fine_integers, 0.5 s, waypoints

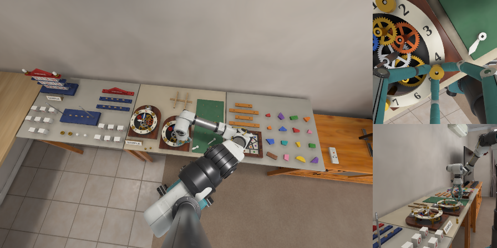R 304 -232 86, 0 1 -100, -94 33 0, 18, tips 0 -14 199, 17 9 199, -12 7 199. Base. Head -39 67. Camera 19 -47 1228, 30 -24 -92, -62 -78 0
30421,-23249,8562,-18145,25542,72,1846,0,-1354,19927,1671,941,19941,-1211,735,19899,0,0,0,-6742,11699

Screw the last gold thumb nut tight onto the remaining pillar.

30312,-23679,8662,-43,31331,7,366,100,-208,19534,-421,142,19142,466,-196,19198,8,-5,1,-6738,11697
